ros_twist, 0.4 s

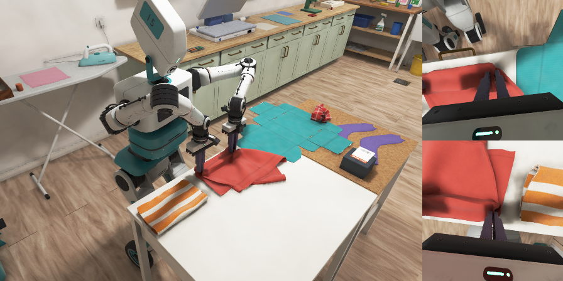R 290 -1 186, 0 -1 -100, -17 -98 1, 4. L 330 219 187, 0 0 -100, 17 99 0, 15. Base. Camera 903 -832 1099, -45 67 -59, 82 58 3

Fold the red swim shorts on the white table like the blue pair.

right_twist: {linear: {x: 0.000, y: 0.000, z: 0.000}, angular: {x: 0.00, y: 0.00, z: 0.00}}
right_gripper: {position: 0.025}
left_twist: {linear: {x: 0.000, y: 0.000, z: 0.000}, angular: {x: 0.00, y: 0.00, z: 0.00}}
left_gripper: {position: 0.025}
cmd_vel: {linear: {x: 0.000, y: 0.000}, angular: {z: 0.000}}
